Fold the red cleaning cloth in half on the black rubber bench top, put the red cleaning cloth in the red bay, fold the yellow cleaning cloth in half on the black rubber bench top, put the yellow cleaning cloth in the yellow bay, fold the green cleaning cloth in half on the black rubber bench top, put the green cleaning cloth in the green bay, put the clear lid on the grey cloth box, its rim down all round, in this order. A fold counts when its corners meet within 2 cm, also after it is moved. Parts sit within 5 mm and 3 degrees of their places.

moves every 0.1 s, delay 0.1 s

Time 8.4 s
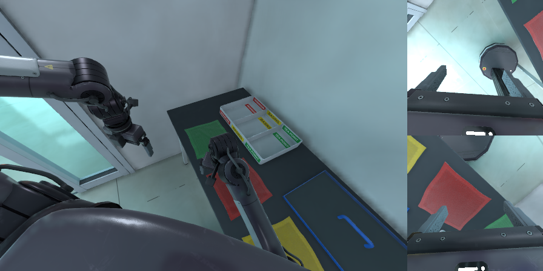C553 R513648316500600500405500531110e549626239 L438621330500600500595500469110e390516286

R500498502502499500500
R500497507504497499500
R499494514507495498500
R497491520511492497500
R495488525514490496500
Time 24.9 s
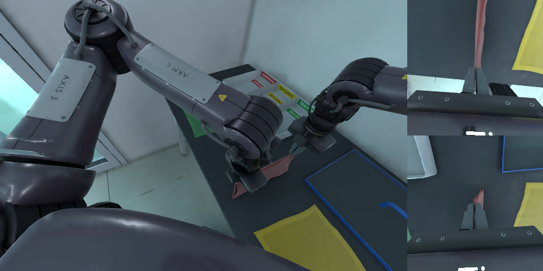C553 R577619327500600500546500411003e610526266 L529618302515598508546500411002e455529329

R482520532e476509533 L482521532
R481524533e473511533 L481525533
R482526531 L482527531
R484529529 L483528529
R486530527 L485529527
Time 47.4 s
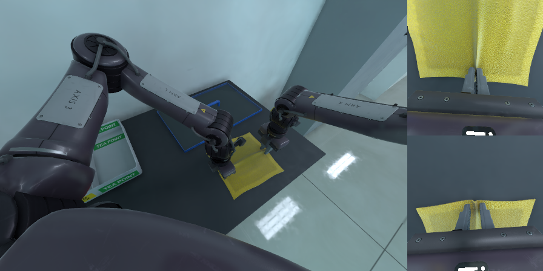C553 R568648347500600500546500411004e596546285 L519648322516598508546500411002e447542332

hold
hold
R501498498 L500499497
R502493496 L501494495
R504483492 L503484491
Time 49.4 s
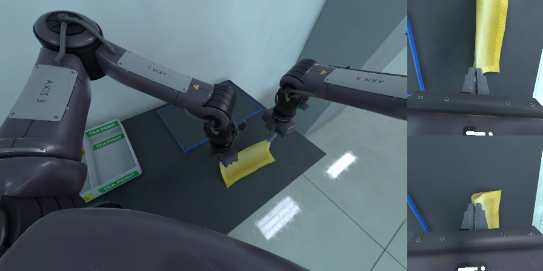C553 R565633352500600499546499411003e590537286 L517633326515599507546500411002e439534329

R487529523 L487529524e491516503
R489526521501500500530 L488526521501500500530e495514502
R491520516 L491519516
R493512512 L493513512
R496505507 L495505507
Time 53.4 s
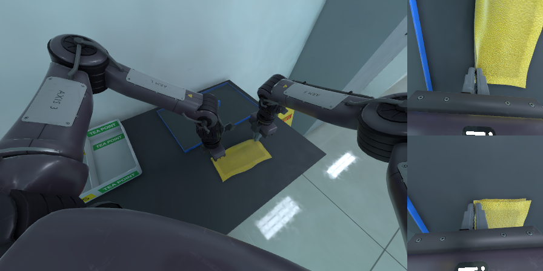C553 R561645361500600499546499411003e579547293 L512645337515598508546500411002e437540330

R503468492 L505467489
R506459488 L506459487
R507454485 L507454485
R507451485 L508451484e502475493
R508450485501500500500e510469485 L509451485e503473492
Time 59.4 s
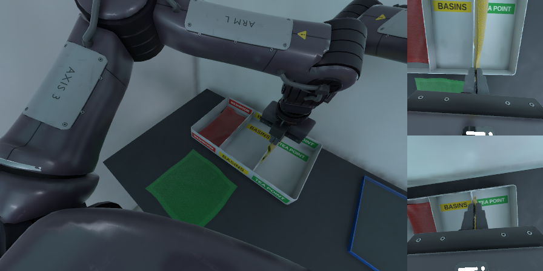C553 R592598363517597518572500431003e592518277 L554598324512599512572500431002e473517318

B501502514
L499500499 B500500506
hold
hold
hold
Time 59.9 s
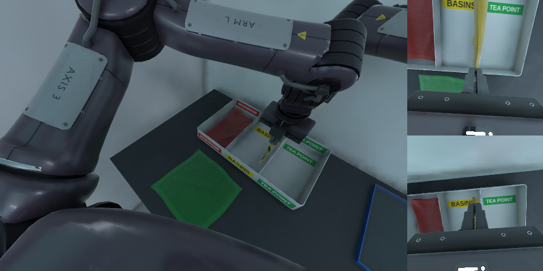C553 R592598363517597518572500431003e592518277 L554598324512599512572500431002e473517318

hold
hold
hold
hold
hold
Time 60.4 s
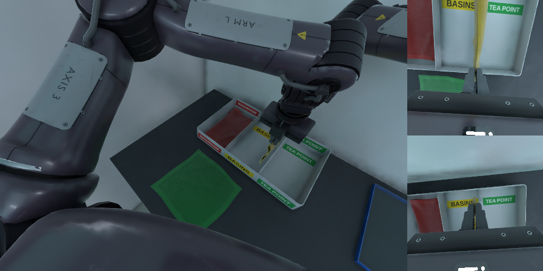C553 R592598363517597518572500431003e592518277 L554598324512599512572500431002e473517318

hold
hold
hold
R498505499 L498505499
R498512498 L498512498
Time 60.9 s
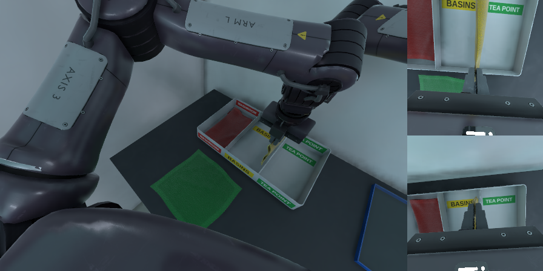C553 R592599363517597518572500431003e592518278 L554599324512599512572500431002e473518319

R498521498 L499521498
R498527499 L498528499
R497531500500499500500 L497531500501499500500
R495530502501499501500 L495530501
R490528506502500502500e501523510 L489528506502499501500e501512504
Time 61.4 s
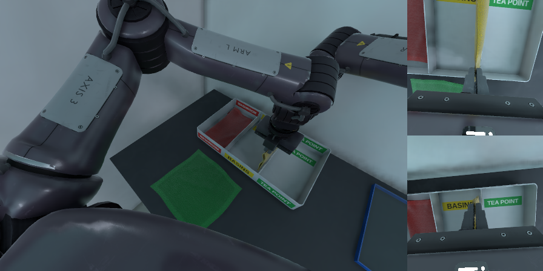C553 R590614363516597518573501431003e594526280 L553614324511598513572501431002e474526322

R484527511503500503500e498526512 L484527512503499503500e500509504
R480528517505499504500 L479528517504500504500e499510504
R477529521505499504500 L477529521505500505500
R475530522505500505500 L475530522505500505500
R475529521506500505500 L475530521505500505500
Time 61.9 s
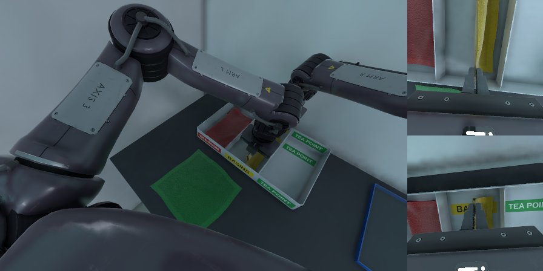C553 R580631373508596525572511432003e591539286 L543631334504598520572511432002e473531324

R478528519506500505500 L478528519505500505500
R481524517505500505513 L481525517506500505513
R485518512505500505500 L484519513505500504500
R488513509504500503500 L488513509503500503500
R492507505502500502500 L492507505502500502500e501510502
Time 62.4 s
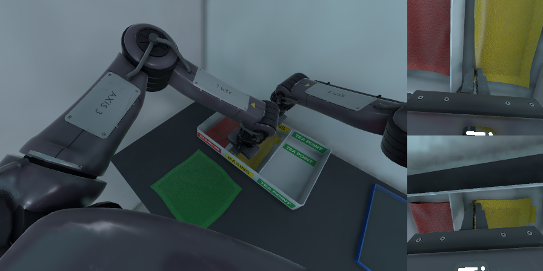C553 R570643382501594533570523433009e586549290 L533643343496596528571523433015e474537326

R495503502 L496503503e498510503
Le499507502
R499500499
L499499499
hold
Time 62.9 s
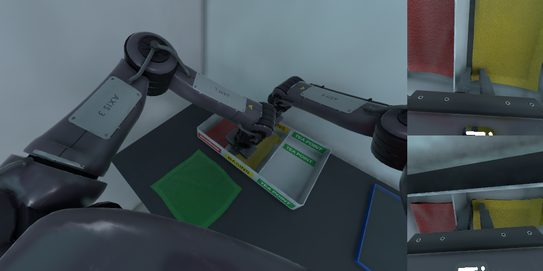C553 R569645383500594533570524433016e585551291 L532645344495596529570524433015e473540326

hold
hold
R501495497 L500496498
R502491496500500499500 L501492497
R505484494499500498500 L504484495498500499500
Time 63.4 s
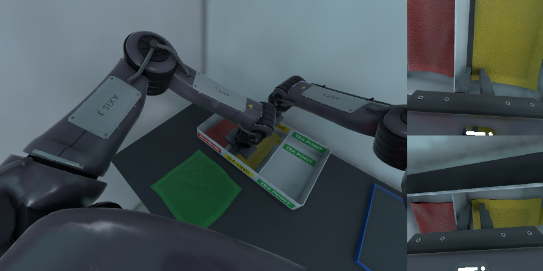C553 R570643382500594533570524433016e586549290 L533643343495596529570524433015e473539326

R507476491497500497500 L507476492497500497500
R510468489496500495500 L509469489496499496500
R511464485495500494500 L511465486495500495500
R511466479493501495500 L509466483494502494500
R509471473492504497524e500478495 L504471479494504494524e485487500
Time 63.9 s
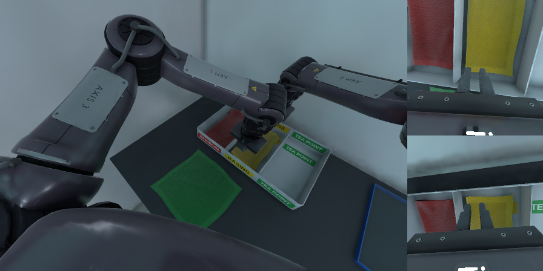C553 R576627375508596525572512431016e588538288 L538627337504598521571512431015e467532327

R502482464492507500500 L495481475495507496500
R496491456492509503500 L486490472497510497500
R493497452492511505500 L480496470497512498500
R491500451492513505500 L477499470497512498500
R490502452492512505500 L477501472498512498500e476499502
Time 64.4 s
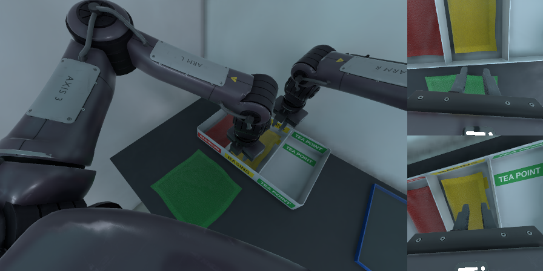C553 R574622352506599510557504418037e598532280 L531621322512598512557503418039e454529328

R490502456493511505500e514497487 L479501474498511499500
R492501466494509505500e508492490 L483500480498509500500
R495500478496505503500 L489500487499506499500
R497500490498502501500 L495500494
L498500498
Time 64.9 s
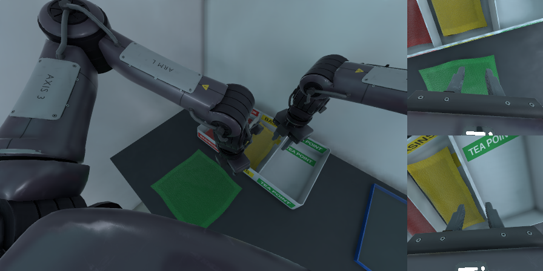C553 R571622337501600501546500411040e604530274 L523622313516598508545500411039e447528329

R499500499
hold
B499500501
B493504509
B480511524
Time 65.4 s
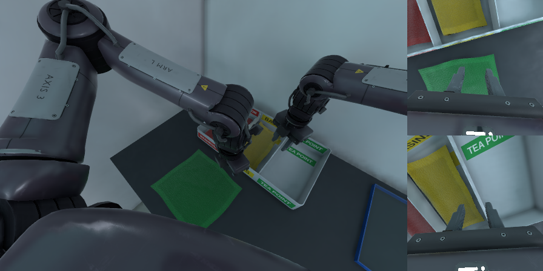C553 R571623337500600500546500411040e603530274 L523622313515598508545500411039e446528328

L496499498500500500500 B467518540
B457523551
B452526557
L499499498 B452525557
B458522551
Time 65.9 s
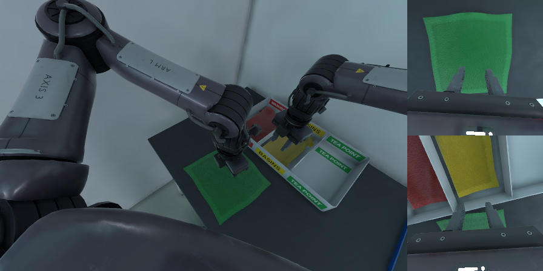C553 R572622337501600501546500411040e606530274 L524622313516598508545500411039e448528328

B468517539
B481510524
hold
hold
hold
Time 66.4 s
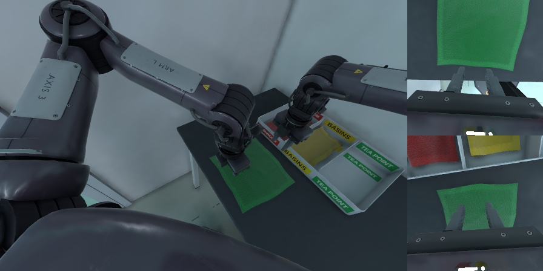C553 R572623338501600500546500411040e604530275 L524622314515598508545500411039e448529329

L499499498
hold
hold
hold
hold
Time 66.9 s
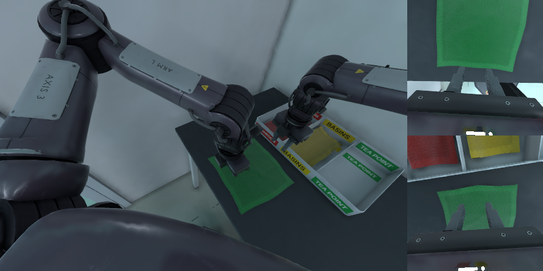C553 R571622337501600501546500411040e604530275 L523622313515598508545500411039e447528329

hold
hold
R500506498 L499506498
R501514497 L500514496
R502525497 L501525496
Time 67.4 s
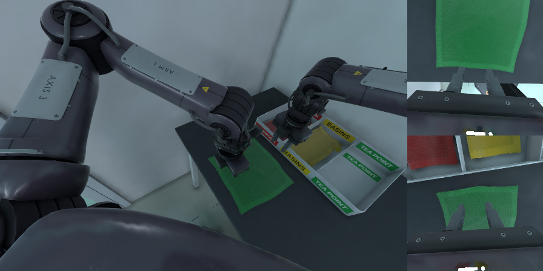C553 R572626337501600500546500411040e605532275 L524625313515598508545500411039e448530329

R503534498 L502534496
R503538498500500501500 L502538495e512522505
R502537498 L501537497e510521504
R501530498 L500530497e507518503
R499521498 L499522498e504513502
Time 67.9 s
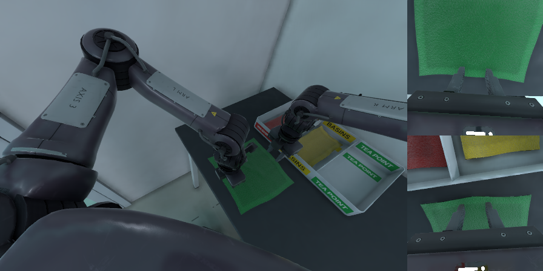C553 R573645336500600500546500411040e604542277 L524644311515599508545500411039e454541331

R499512499 L498513499
R499506499500500500460 L499506500500499500460
R499502500 L499502499
R499502500 L499502499
hold
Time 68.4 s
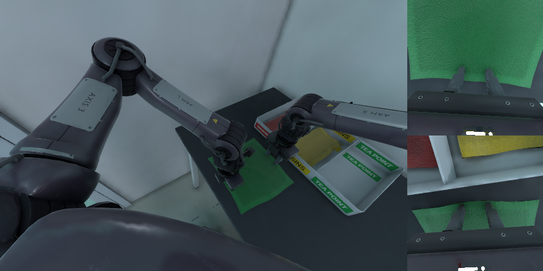C553 R573649337500600500546500411036e604544279 L525648312515598508546500411039e455544332

L499502499500500500500
hold
hold
hold
hold
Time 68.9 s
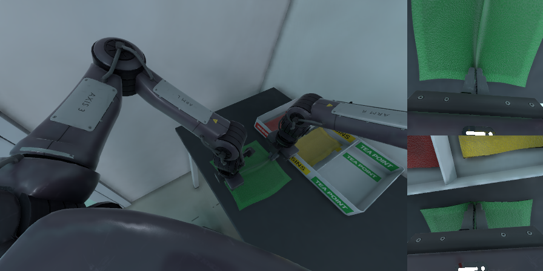C553 R573648337500600500546500411003e604544279 L525648312515598508546500411002e455543332

R500498497 L499498498
R501492496 L500493496
R503483492 L502483492
R505473487 L505473487
R508465482e511479483 L508466482500500500500
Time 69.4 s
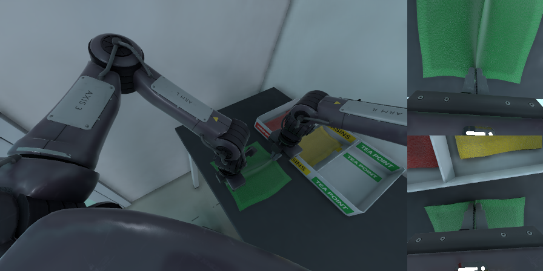C553 R574642333500600500546500411003e607540274 L526641308515598508546500411002e455540330

R510461478 L509462478e510477494
R511460477 L510460477
R510461477 L511461478
R508467482 L508467482
R505474489 L504475489
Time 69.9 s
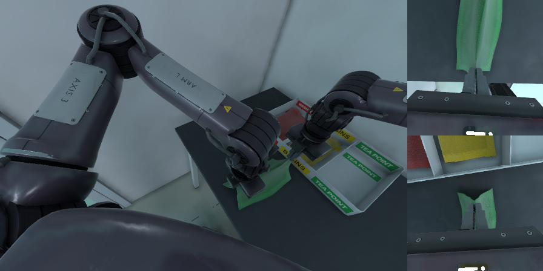C553 R580621323500600501546501411003e615530261 L531621298515599508546500411002e461529328

R498488501 L498489502
R491502514 L492502513
R486513526 L486513525
R482520532 L482520532e473510507
R481525533 L481525533e474512506
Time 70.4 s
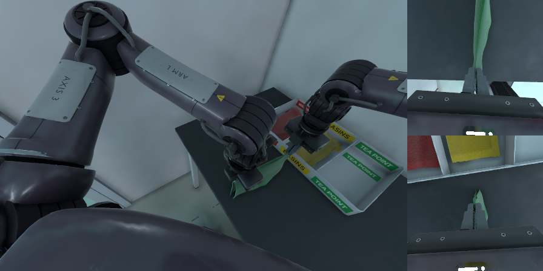C553 R576623331500600499546499411003e609531269 L527623306515599508546500411002e453530329

R483527532 L482527531e478514505
R484528529 L484529529
R485530527 L485530527
R487529524 L486529524
R489526521501500500530 L488526521500500500530
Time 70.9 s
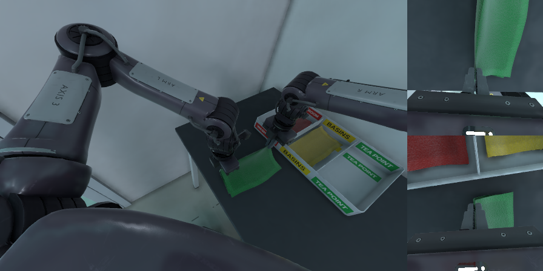C553 R567640347500600499546499411003e595541285 L518639322515599508546500411002e443539331

R491519516 L491520516
R493513511 L493513512
R496505507 L495505507
R498499503 L498499504
R499495501 L500495501
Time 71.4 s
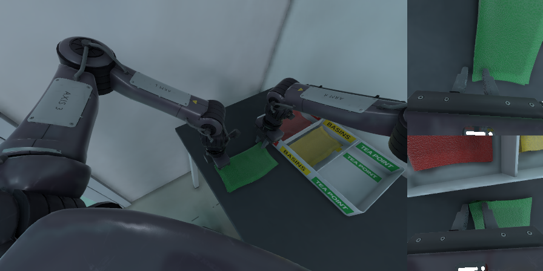C553 R564646354500600500546500411033e588546289 L515646329515599507546500411032e439543331

R500494500 L500494500
R500495499 L500494500
R500496499 L499496499e502495499
L499498499e500498500
Le502499500
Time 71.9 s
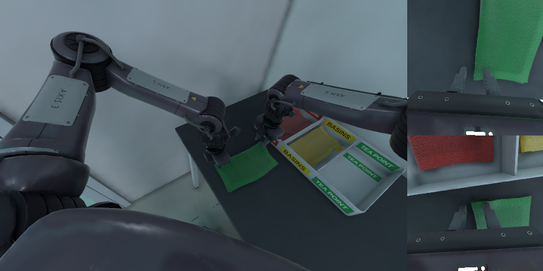C553 R564644354500600500546500411033e588545289 L515644329515599507546500411032e439541331

hold
hold
R497499498500499499500 L501500498
R494501497500498499500 L501501498501499500500
R494503498500498500500 L501502498
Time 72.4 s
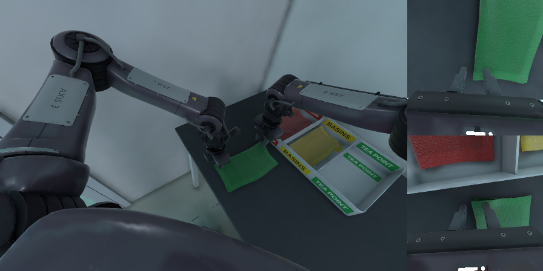C553 R563644354501600500547500412033e587545289 L515644329515599508546500411032e440540331

R496505498 L500504498500499499500
R498506498 L500507499
R500507498500500500484 L500508499500499500484
R502504495e498500501 L501505496
R503500491500500500467 L503501492500500500467
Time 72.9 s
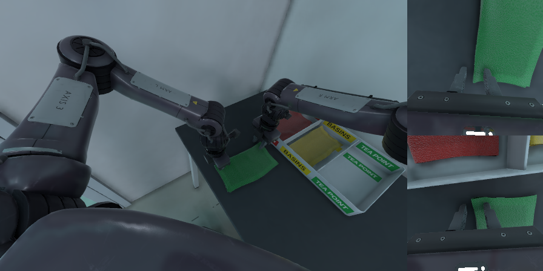C553 R562648353500600500548499412033e587546290 L516647328516598508548500412032e440543331

R504498490 L504499490
R505500490 L504499491
R503500494
R501499497
L500500499
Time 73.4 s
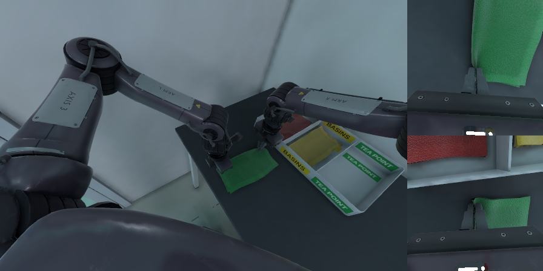C553 R564648350500600500548500412003e590545288 L517647326516598508548500412002e442543331

hold
hold
hold
R500495499 L500495498
R501489498 L500489497
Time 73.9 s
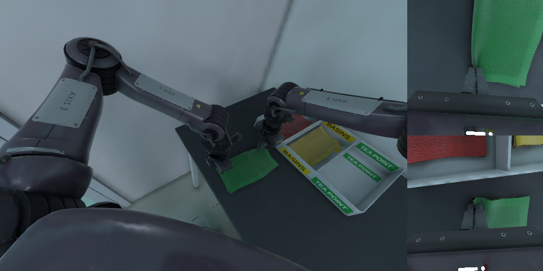C553 R564647350500600500548500412003e590545288 L517647325516598508548500412002e442543331

R502479496 L502479494501500501500
R503470493501500500500 L504469492
R505461489 L505461489
R507455487 L506456486e503475494
R507453486 L507453485
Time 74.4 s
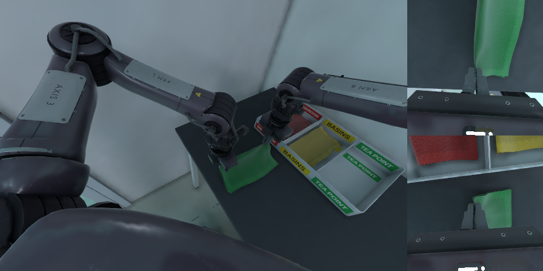C553 R566629346500600501548501412003e597535282 L519629321515598509548501412002e442533329

R507453485e505470485 L507453486
R508455488500499498500e500467485 L509455488
R510458493502498496500e498472487 L512458490500498500500
R515466502503496495500e496480492 L520467496500495500500
R522474513504493494500 L530476502500492500500e529481491
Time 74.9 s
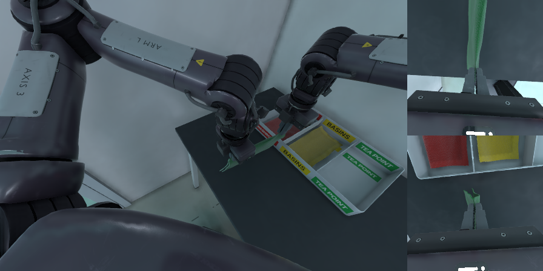C553 R572606343505600504551501414003e599519274 L527606316515598510551501414002e447521326

R528483524505489493500 L540484508500490500500e538481488
R531489530505487493500 L545489512500488500500e543490489
R530491530505487494500 L544492512500487500500e544498490
R526491527505488494500 L539493511501488500500
R519493520504491495500 L529494508501491499500
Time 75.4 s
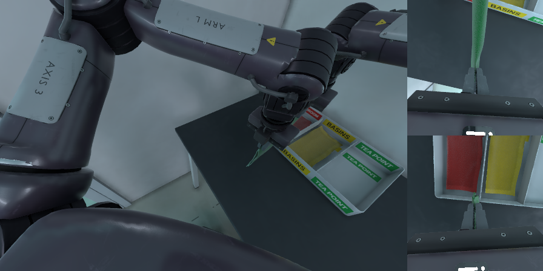C553 R587600358514598514569501427003e593517275 L549600322511599512568501427002e468516319

R512495512503495496500 L518495504500494499500
R505497506502497498500 L507497502
L500499500
hold
hold
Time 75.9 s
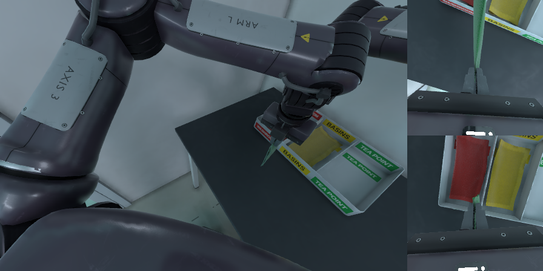C553 R591598361517597518573500431003e593517276 L555599323512599513572500431002e473516318

hold
hold
R498499499
hold
hold
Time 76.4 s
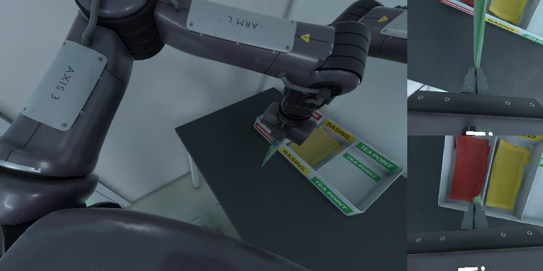C553 R591599361516597518573500431003e593517276 L555599323512599513572500430002e473516318

hold
L498499500
B500498498
B502490493
B504479484
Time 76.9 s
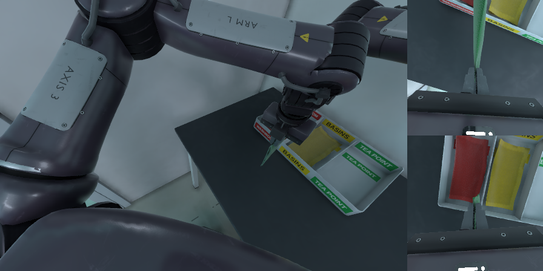C553 R591598361517597518573500431003e594517276 L555598323512598512572500430002e475516317

B506467475
L505501497 B507457468
B508450463
B508447460
B508446459
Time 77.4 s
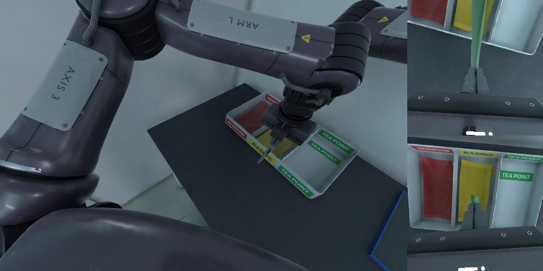C553 R591599361516597518573500431003e592517276 L554599323511599513572500431002e473516317

B508448461
B507452464
B506459469
B505468475
B504479484
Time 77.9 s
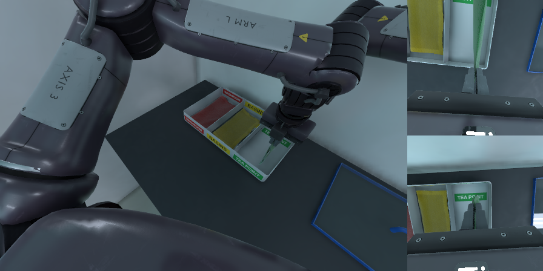C553 R590599361516597518573501431003e591517276 L553599323511599513572501431002e471516318

B502491493
hold
hold
hold
hold
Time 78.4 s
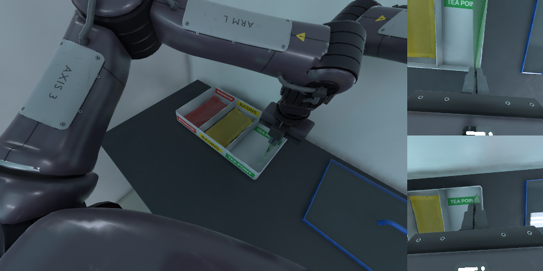C553 R591598361517597518573500432003e594517276 L554598323512598513572500431002e474516318

hold
R501500499
hold
hold
hold
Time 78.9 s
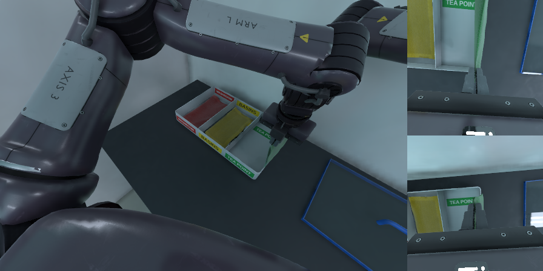C553 R591599362516597518573500431003e593517276 L554599323512599513572500431002e473516318

hold
hold
hold
hold
hold
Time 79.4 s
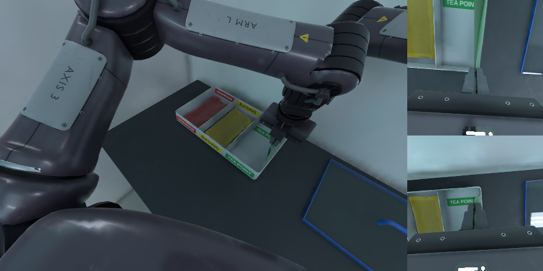C553 R591599362516597518573500431003e593517276 L554599323512599513572500431002e473516318

hold
hold
hold
hold
R499505498 L499505499
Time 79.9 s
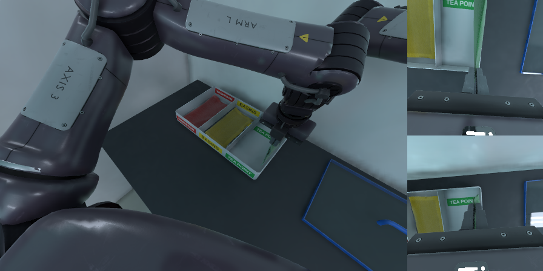C553 R591599362516597518573500431003e593517276 L554599323512599513572500431002e473516318

R499512498 L499512499
R499521498 L499521498
R500528499 L500528498
R499531500501501500500e505522509 L499531499
R496530501e504523509 L496530502501500500500
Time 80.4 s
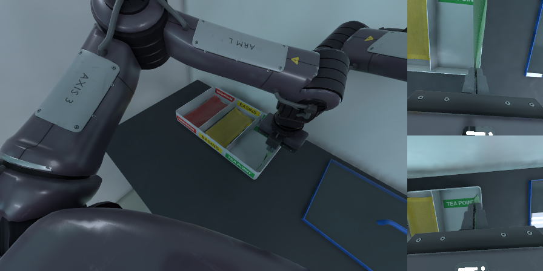C553 R591611361516597518573501431003e595523278 L554611323511599513572501431002e475523320

R490528506502501502500 L491528506502500501500
R484527512503500503500 L484527512503500503500
R480528517504500504500 L479528518504500504500e499509504
R477529521505500505500 L476529521505500504500
R476529522506500505500 L476530521505500505500
